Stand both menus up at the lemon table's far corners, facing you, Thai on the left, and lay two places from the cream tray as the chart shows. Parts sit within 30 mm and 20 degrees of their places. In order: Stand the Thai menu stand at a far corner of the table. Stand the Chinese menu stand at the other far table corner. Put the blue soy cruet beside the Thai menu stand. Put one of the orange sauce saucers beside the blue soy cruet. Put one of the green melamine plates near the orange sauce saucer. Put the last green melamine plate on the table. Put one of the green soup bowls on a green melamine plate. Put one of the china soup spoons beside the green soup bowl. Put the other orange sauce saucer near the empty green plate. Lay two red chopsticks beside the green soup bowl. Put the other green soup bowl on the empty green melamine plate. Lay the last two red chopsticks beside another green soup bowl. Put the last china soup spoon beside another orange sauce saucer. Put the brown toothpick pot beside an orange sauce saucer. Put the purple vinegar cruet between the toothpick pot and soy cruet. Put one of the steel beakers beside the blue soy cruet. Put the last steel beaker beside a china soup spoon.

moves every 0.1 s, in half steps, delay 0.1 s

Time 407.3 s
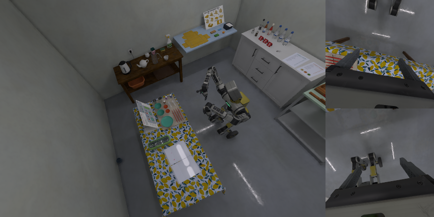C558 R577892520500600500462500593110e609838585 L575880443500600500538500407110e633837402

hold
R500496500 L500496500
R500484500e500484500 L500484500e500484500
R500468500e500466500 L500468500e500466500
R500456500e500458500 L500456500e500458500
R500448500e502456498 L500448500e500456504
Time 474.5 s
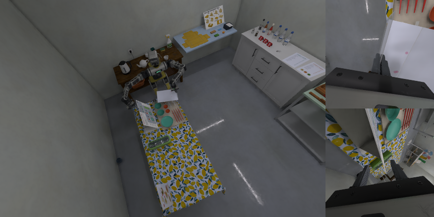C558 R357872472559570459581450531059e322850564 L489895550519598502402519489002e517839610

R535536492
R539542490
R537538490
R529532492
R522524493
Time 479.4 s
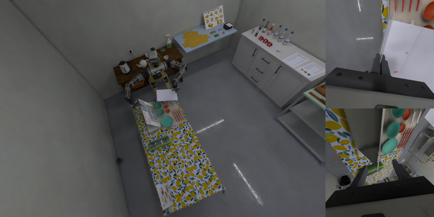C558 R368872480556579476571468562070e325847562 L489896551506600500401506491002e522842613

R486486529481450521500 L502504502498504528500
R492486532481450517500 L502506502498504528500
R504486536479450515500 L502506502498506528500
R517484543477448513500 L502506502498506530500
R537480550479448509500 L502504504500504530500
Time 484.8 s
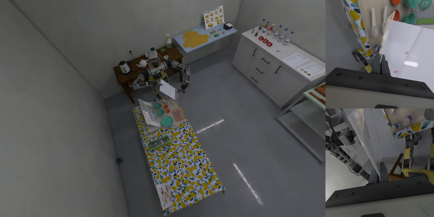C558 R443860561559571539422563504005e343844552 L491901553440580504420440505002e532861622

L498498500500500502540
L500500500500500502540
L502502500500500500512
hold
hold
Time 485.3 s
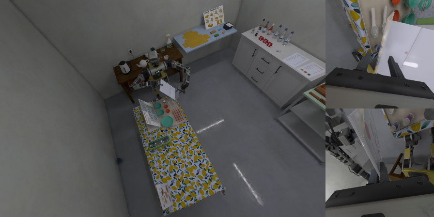C558 R443860560559571539422562505005e343844552 L491901553440580504420440505050e532861622

L508486500
L528462500
L550442507500500498500
L565436524499500490500
L569450552497500480500
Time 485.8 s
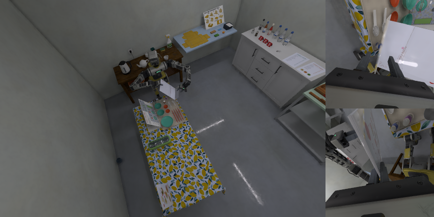C558 R443860560559571539422562505005e343844552 L499891554441581504419441505050e533858623

L565478582496498472500
L560500598494498466500
L556506602494500464500
L552506597494500466500
L547506587496500470500e517490589
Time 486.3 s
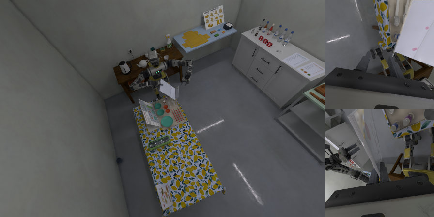C558 R443860561559571539422563505005e343844552 L516887578468595498406468507050e543852645

L540504573498498474500
L533502558497498480500
L522502539499500486500
L509502519
hold
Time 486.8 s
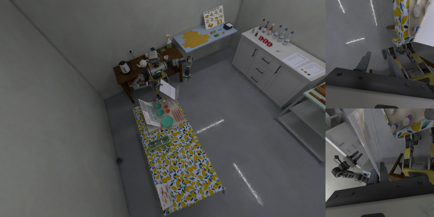C558 R443860561559571539422563505005e343845552 L525888594487599494401487506050e546852665

hold
hold
R488480493500512498500
R475460484500524498500
R461442476500534500500e454474527
R452430471500540500500
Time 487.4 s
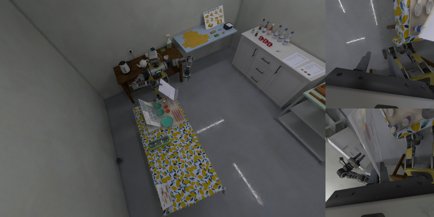C558 R440856559562571533423562512005e340843554 L525888594487599495401487506050e546852665

R448424469500544500500 L500500500
R446422469502546500500
R446422467502546500500
R446422467500546500500
R444422467500546500500
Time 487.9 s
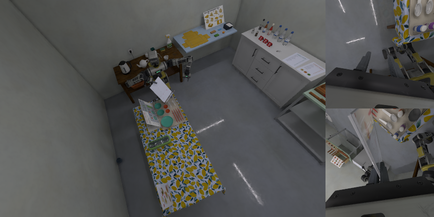C558 R426835550569572506433560544005e329836562 L525888594487599495401487507050e546851665

R444422469502546498500e488468525
R444422469502546498500e492464526
R442424468502546500500
R442428466500546500500
R440438462500546500500
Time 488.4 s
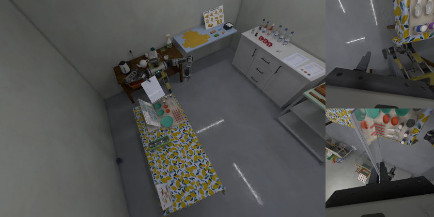C558 R409814541564573477459558570005e327827569 L525888594487599495401487507050e546851665

R437456456502546500500
R431474448502548500500
R428496440500548500500
R426512435500546500500e481508511
R424522431502546500500e481512509
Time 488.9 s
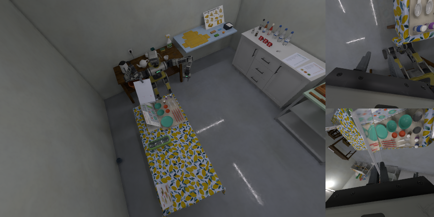C558 R389805526545575451498555583005e326823573 L525888594487599495401487507050e546851665

R422526431502546500500e484516505
R422530431500546500500e486518499
R422530431500546500500e488516499
R422530433500546500500e492512500
R424532437502546498500
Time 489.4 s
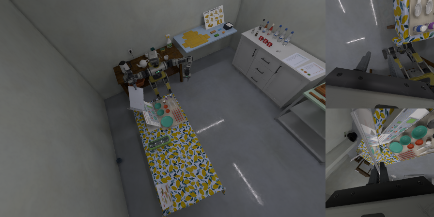C558 R367813507520576439535553577005e323827573 L525888594487599495401487507050e546851665

R425540445506546496500
R427552456510544493500
R435570476517538487500
R444584495521532481500
R453590509524528475500
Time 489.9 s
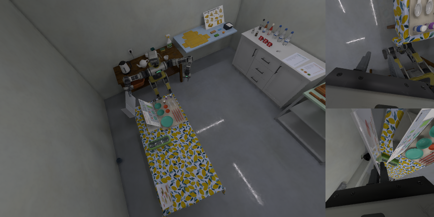C558 R347829495502583444568539562005e319834572 L525888594487599495401487507050e546852665

R461592518526526471500
R463594520524524469500
R465592518520522467500
R467584516516522469500
R471576512514520471500
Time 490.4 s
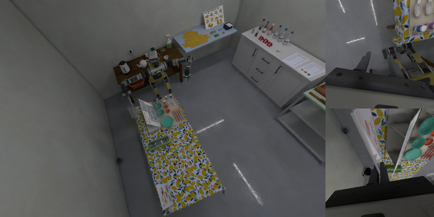C558 R336855500518591462588503548004e310849578 L525888594487599495401487507050e546852665

R480566507512516475500
R486556499509512479500
R496546492507508484500
R503536484505506490500
R509526479502504492500
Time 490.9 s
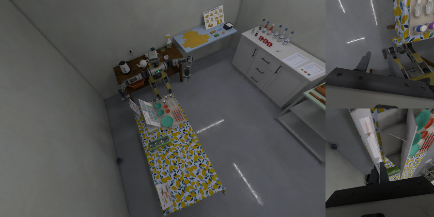C558 R332871500532589466591481536005e306855582 L525888594487599495401487507050e546852665

R514522475502500494500
R515520477502498496500
R515516483500500496500
R513514489
R510514495500500498500
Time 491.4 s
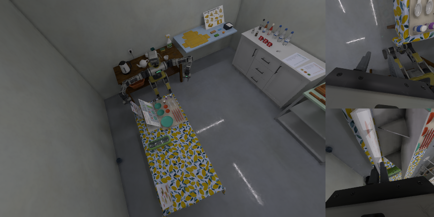C558 R335878494536587467591476535005e308854579 L525888594487599495401487507050e546852665

R506516498
R504518500
hold
R502510500502500500500
hold
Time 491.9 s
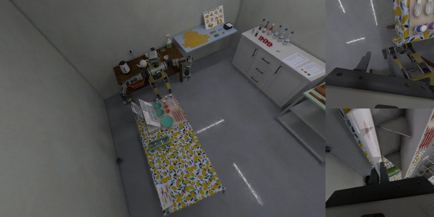C558 R337880493537587467591475534005e309854579 L525888594487599495401487507050e546852665

hold
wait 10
R500500500500500500500
hold
hold
R500500500
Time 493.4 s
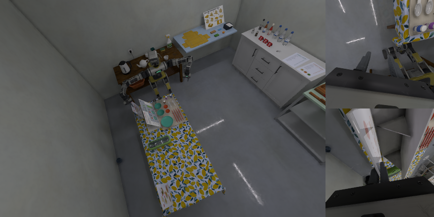C558 R337880493536587467591475534005e309854579 L525888594487599495401487507050e546852665

R500498500
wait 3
R500500500500500500540 L500500500500500500512
R500500500500500500540
R500500500500500500540
hold
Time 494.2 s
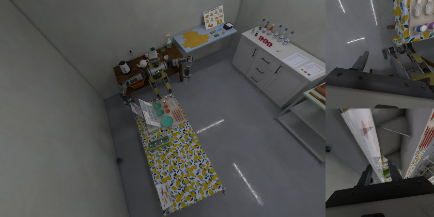C558 R337879493536587467591475534045e309854579 L525888594487599495401487507062e546851665

hold
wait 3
R498498502 L498500500498500500500
R491486510502500500500 L483504489494504500500
R483468521504498500500 L466508474488506499500
R469460546504494502500 L448516463484508497500
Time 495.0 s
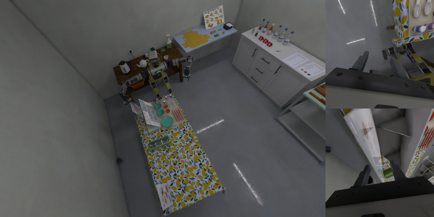C558 R336877494536587468591475534056e308854580 L522889592487599492401488509062e546852664

R459462574504490506500 L439526456482510497500
R454476595504484508500 L433532454480512499500
R455496610506478508500 L433538452478512501500
R467510614507470512500 L431540452478512501500
R485516613507464516500 L429538454478512501500e496512464
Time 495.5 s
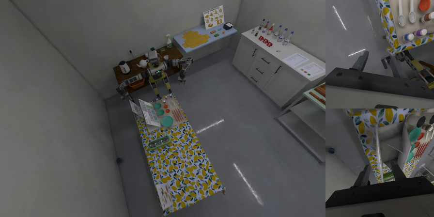C558 R326871515535590474587479544056e303860590 L506896581487596477402492520062e546854657

R514520593507458520500 L428540458476512501500e492510461
R542524569507452524500 L426540461476512503500
R559528552506448526500 L426540465478512503500
R563528546504448526500 L426540471478512503500
R564528542501450524500 L427538478480512503500
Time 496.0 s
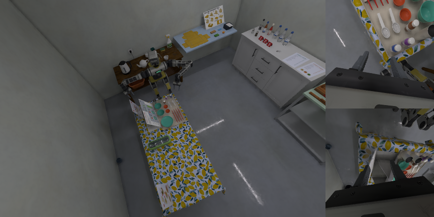C558 R331876538522597491566492575056e300866598 L486907569482589459405496532062e544858646

R564526540497450522500 L433534482482512503500
R560524536495454522500 L445532487484508503500
R554522531495460520500 L454532491486506503500
R544518527495466514500 L464530494490506503500
R535514522495472510500 L474526496492506504500e491520489
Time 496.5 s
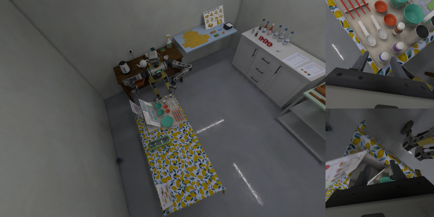C558 R348883548503600493527506596056e300863595 L469917565476581447409500541062e540867637

R521508513496482506500 L486516497e494510494
Le498502498
L500500500
hold
L500502500
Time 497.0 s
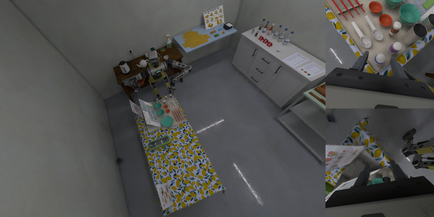C558 R353885551499600490513510599056e301862594 L465921564473579444410500544062e539870635

L498522502
L496546504
L494556502
L490554497
L490542493500498498500e489522487
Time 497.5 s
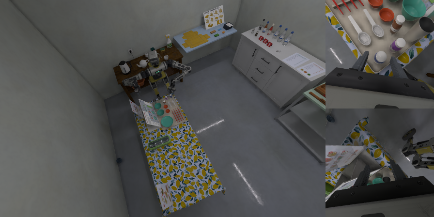C558 R353885551499600491513509599056e301862594 L464929564473579445410500544062e538875635

L493530490e491512485
L496516492500500500500
hold
hold
L500500500
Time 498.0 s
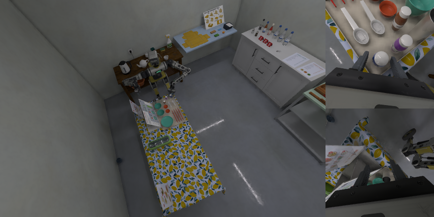C558 R353885551499600491513509599056e301863594 L463936563474579444410500543062e536879633

L500500500500500500460
L500500500500500500460
L500500500500500500460
L500500500500500500490
L500496500500500500490
L500476500500500500490
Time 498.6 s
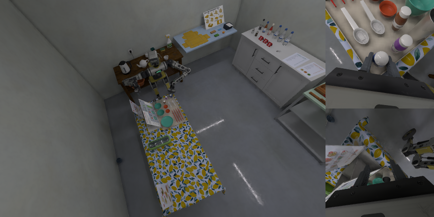C558 R353885551499600491513509599056e301863594 L463936563474579445410500543037e536879633

L502450500
L517426511500508500500
L537412524500516500500
L558416538500522502500
L573430548500528500500
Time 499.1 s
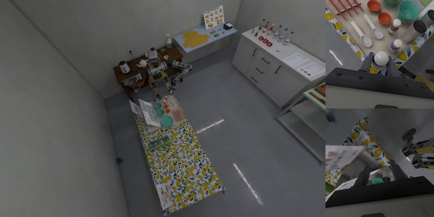C558 R353885551499600491513509599056e301863594 L470917568468579447415500552037e543866643

L575442549500530500500
L567450544500528500500
L558460538500522500500
L546470529500518500500
L527484518
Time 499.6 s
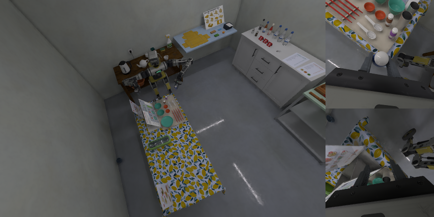C558 R353885551499600491513509599056e301863594 L487904578458579455428501569037e546860664

L510494505502504500500
hold
L500500500500500500500
hold
hold
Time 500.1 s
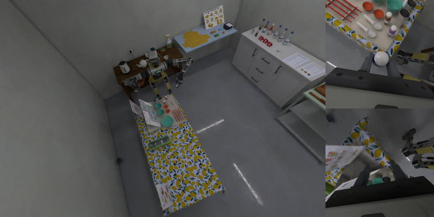C558 R353885551499600491513509599056e301863594 L489903580456579457430500572037e546860667

hold
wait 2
B500500498
B500500492
B500500484
B500500476
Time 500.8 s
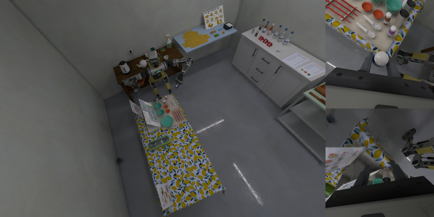C558 R351885552499600491515509598056e300863595 L488903579455579458431500573037e547860666

B500500469
L498500498 B499500462
B499500455
R498500502 B499500449
Le502494500 B500500443
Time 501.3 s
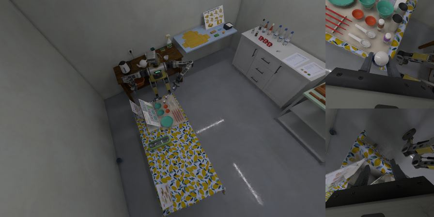C558 R337885563498600491529510595056e293863611 L476903569450579465442500582037e547860649

B500500438
B499500433
B499500429
B499500426
B499500424
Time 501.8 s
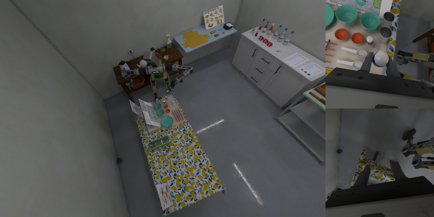C558 R314885590495600492554509583056e286862651 L449903556442579480468500595037e539859610

B499500421
B499500419
B499500419
B499500419
R500500502 L500498500 B500500419
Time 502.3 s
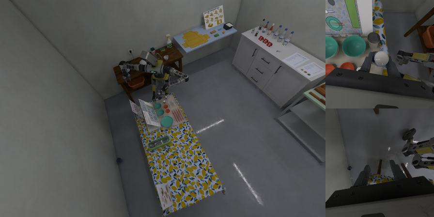C558 R299885625493600494577510562056e291862692 L417903551439579499499500600037e519859575

B500501421
B499501423
B499500426
R500500500 B499499430
B499500434
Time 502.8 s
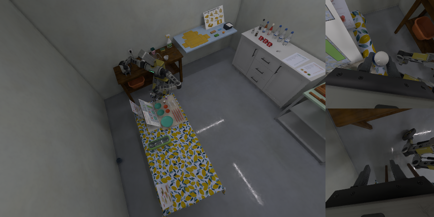C558 R295885657491600496591510540056e304862721 L389903555441579516525500597037e497859553

B499500438
B500500443
B500500450
R498500498 B500500456
B499500462
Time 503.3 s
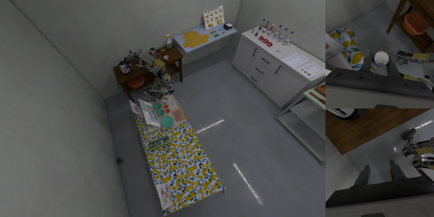C558 R299885684491600498598509519056e322862745 L368903564446579528546500589037e471859537

B499500469
L502500500 B500500477
B500500485
R500500498 L502500498 B500500492
B499500496
